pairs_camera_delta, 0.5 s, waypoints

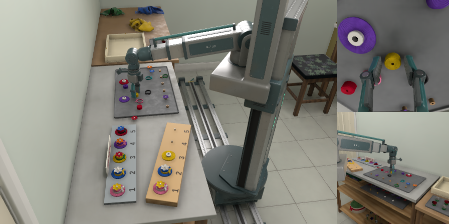R -184 -108 1690, 1 80 59, 34 -56 75, 42. Base. Camera 944, 0 -80 -59

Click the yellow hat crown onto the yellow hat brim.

position x=+0 y=+1 z=+0 grip=-39 | base forward=+0 left=+0 turn_left=+0.0
